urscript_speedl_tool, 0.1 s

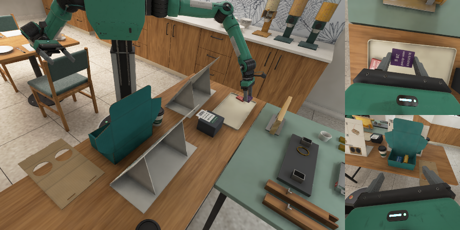R -502 418 874, 77 46 -45, -37 -26 -89, 110. L 553 647 1029, 26 94 -22, -65 0 -76, 61. Base. Camera 1529, 5 63 77, 100 -8 0

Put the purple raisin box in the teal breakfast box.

speedl(in_tool([0.000, 0.000, 0.000, 0.00, 0.00, 0.00]), a=5) # right
rq_move(0) # right
speedl(in_tool([-0.007, 0.248, -0.126, 0.00, 0.00, 0.00]), a=5) # left
rq_move(124) # left
set_base([0.000, 0.000, 0.00])
